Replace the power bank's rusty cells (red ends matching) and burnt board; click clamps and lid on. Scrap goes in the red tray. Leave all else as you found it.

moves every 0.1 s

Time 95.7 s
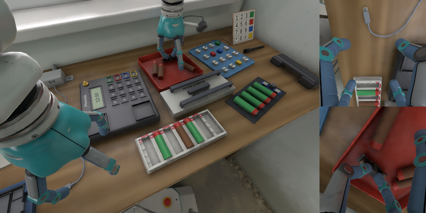C554 R508568360501600500408500460009t500488623i581500620m500510623r420500620e539489299 L469558269500600500406500535091t500552623i552500623m500448623r448500623e397511267 E493553

R501502498m500494497r498500499 L505497500
R500502498i501500499m500495498 L505496500
Rt500501499i501500500m500498499r501500500 L506496500
R500499499t500499500i500500501m500501500 L507496500t500497500i498500500m500502500r502500500
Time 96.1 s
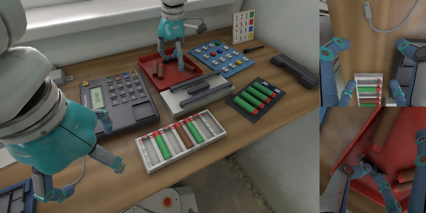C554 R508570359500600500408500460009t500488623i581500619m500511623r419500619e538490298 L471557269500600500406500535091t500552623i552500623m500448623r448500623e399512269 E493553

R499496500t500498500i499500501m500502500e503501501 L507496500t500496500i494500500m500506500r506500500
R499491501t500497500m500503500e510503503 L507497500t500498500i498500500m500502500r502500500e506498505
R499484500t500496500i500500499m500504500e524508506 L507498500t500497500i495500500m500505500r505500500
R501477498500499500500i506500496m500505500r494500497e533511508 L507498501t500501500i501500500m500499500r499500500
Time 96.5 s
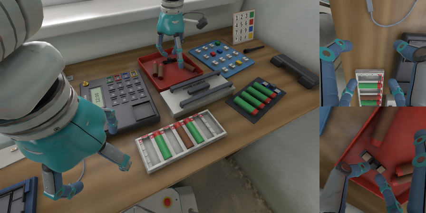C554 R508565360500600500408500460017t500484623i581500620m500514623r420500619e543492300 L474556270500600500406500535083t500549623i548500623m500452623r452500623e402511271 E493553

R502478490500494500500i509500494r491500495 L506499500
R503480483500488501500t500499500i511500493r487500492 L505499500t500501500
R504483475500484501500t500496500i510500492m500505500r489500492 L505500500
R506487465501477500500t500487500i508500494m500513500r492500494 L504502500i501500500
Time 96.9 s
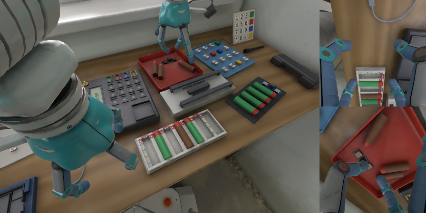C554 R510557352500600501417500444024t500481623i593500612m500519623r407500612e560498301 L476556270500600500406500535085t500550623i549500623m500451623r451500623e404512271 E493553

R507491456501471500500t500480500m500520500 L504503499
R508495448500467500500t500479500m500522500 L504504499
R509497444500465500500r499500499 L504504499
R510498442501464500500 L503505500
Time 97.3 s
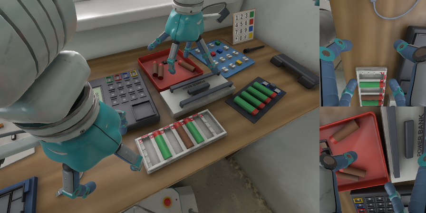C554 R514556330500600503454502411068t500459623i595500610m500540623r404500609e577505297 L478558270500600500406500535085t500550623i549500623m500451623r451500623e406513271 E493553

R510498442501464500500i501500499 L503505500
R510498443501465500500 L503505500
R510499443501464499500 L503505500
R509502444500465499500 L503505500
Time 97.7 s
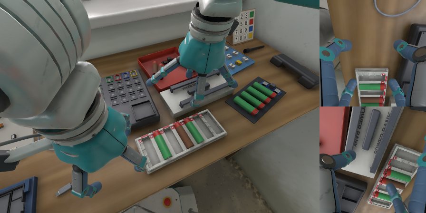C554 R518556305499600505506505400071t500458623i595500610m500542623r404500608e590507293 L479561270500600500406500535085t500550623i549500623m500451623r451500623e407514271 E493553

R509506447500466499500i502500498 L503505500
R508509458501472499500 L503504500500499500500
R505510472501480500500 L502502499
R502506486500490500500 L501500499
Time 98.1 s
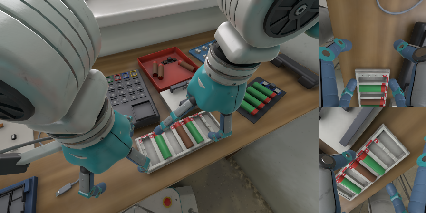C553 R521560290498600505541506409071t500458623i595500610m500542623r404500608e595508291 L480563270500600500406500534085t500550623i549500623m500451623r451500623e408515270 E493553

hold
R500499499 L500499500
R500499499500500500500
hold
R497500498 L503500501
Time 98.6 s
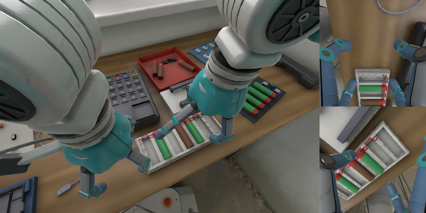C554 R521561289498600505542505409071t500458623i595500610m500542623r404500608e595509291 L480563271500600500406500534085t500550623i549500623m500451623r451500623e408515270 E493553

R493502496501500500500 L507502503
R488505493502500501500 L513505505500501500500
R485507490502500501500 L517507507
R486510490502500501500 L517508507
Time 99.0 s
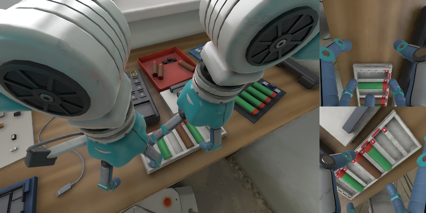C554 R516563286497600507542508410071t500458623i595500610m500542623r404500608e590511290 L486566273500600500406500535085t500550623i549500623m500451623r451500623e413516271 E493553

R490511493 L513508505
R495512496 L507508502
R498512498 L502509500
R500511499499499500500 L500509499
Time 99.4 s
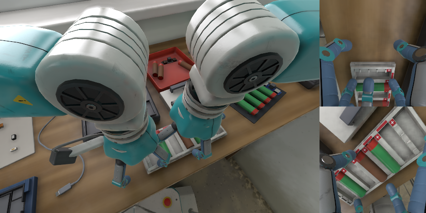C554 R514569285497600508542508410071t500458623i595500610m500542623r404500608e588514289 L489570274500600500406500535085t500550623i549500623m500452623r451500623e416517271 E493553

R500509499 L500507499
R501505499499500499500 L499508499
R501502500 Lm500498501
R501501500 L498508500r500500501
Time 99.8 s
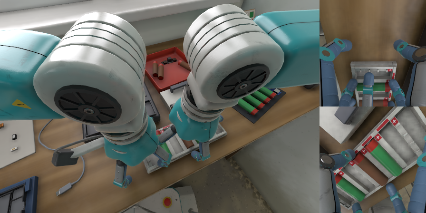C553 R514572282497600507543507410072t500457623i595500610m500542623r404500608e587516286 L489571272502600501406502534084t500550623i549500623m500453622r450500622e416518267 E493553

R501501500499500500500t500501500i501500499m500497500 Lm500496502
Rt500500501m500489500
Rt500508499m500489498r501500501
Rt500522495i499500500m500472491r504500503 Lm500495502
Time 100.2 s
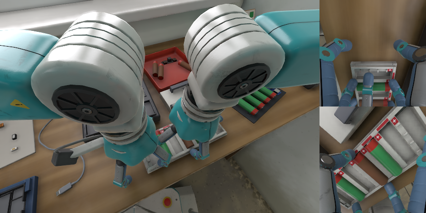C553 R514572282497600506543507410067t500457623i594500610m500537623r404500609e588516286 L489571272503600501406502535084t500550623i549500623m500452622r450500623e416518267 E493553

Rt500521495i498500502m500478493r505500504
Rt500523494i498500502m500476492r505500504 Lm500494502
Rt500523494i499500501m500474491r505500504
Rt500524493i499500501m500473490r505500504 Lm500493502r500500501
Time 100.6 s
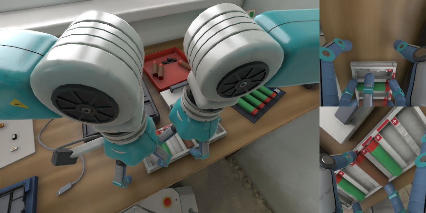C553 R514572282497600506543507410063t500459623i591500613m500536622r410500613e587516286 L489571272503600501406503535084t500550623i549500623m500452623r451500623e416518267 E493553

Rt500525493m500471489r505500504
Rm500470489 Lm500492502
Rt500526492i499500501m500468487
Rt500527492m500467487r501500500 Lm500491502
R501500499501500500500t500528491i499500501m500466485r499500499 Lr499500501
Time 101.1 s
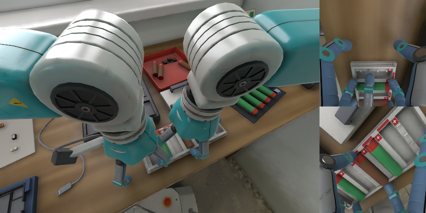C553 R514572282497600506543507410063t500460623i590500614m500536623r414500617e587516286 L489571272503600500406503535084t500550623i549500623m500453623r451500623e415518267 E493553

R501500499503500501500m500465485r500500499
R501499499504500502500t500529490i499500501m500464484r503500501 Lm500490501
R501499499504500503500t500530490m500462483r504500502 Lr499500501
R501499499505500503500t500531489i499500501m500461482 Lm500489500
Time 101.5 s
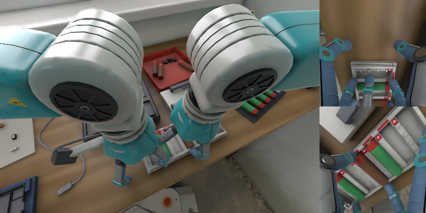C553 R514571285495599510542511410063t500460623i589500614m500536623r416500617e588515288 L489570274503600500407503536084t500550623i549500623m500453624r451500623e415517271 E493553

R501498498507500503500t500532488m500460480r502500502
Ri499500501m500459479r502500502 Lm500488500
Rt500533487m500458478
Rt500534486i498500501m500457477r502500501
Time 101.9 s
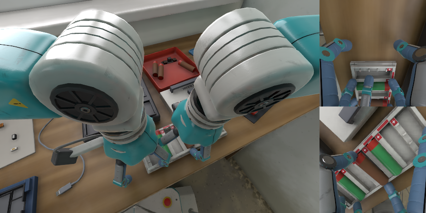C553 R514571282493599515543516411063t500460623i589500615m500537623r418500619e589516286 L489571272503600501406503535086t500550623i549500623m500450623r451500623e415518267 E493553

R500499500500500500500m500456476 L500499500500500500500r498500501
Rt500535485m500455475 Lr497500500
Rt500536485i497500502m500454474r502500501 Lm500500499
Rt500535485i495500503m500453472 Lm500507500
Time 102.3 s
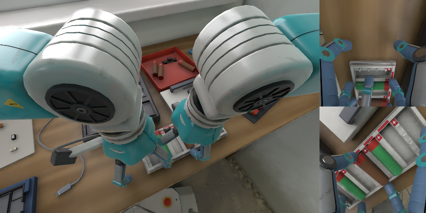C554 R514570285494599514542516410063t500461622i586500616m500537623r420500620e589515287 L489570274504600501407503536095t500550623i549500623m500442624r450500624e415517270 E493553

Rt500536484m500452470r502500501 Lm500508500
Rt500530488i498500501m500458478 Lm500506500
Rt500512497i501500499m500482495r500500499
Rt500499500i503500498m500501500r499500499 Lr500500499
Rt500498500m500502500 Lr501500500
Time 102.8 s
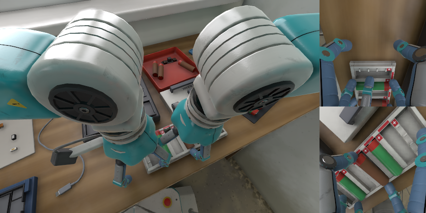C554 R514570285493599514542516410063t500461622i583500618m500538623r422500620e589515287 L489570274503600501407503536087t500549623i549500623m500449623r449500623e415517270 E493553

Rt500497500m500503500r499500500 Lm500501500
Rt500499500 Lr501500500
hold
R500499500500500500500m500502500 Lm500501500
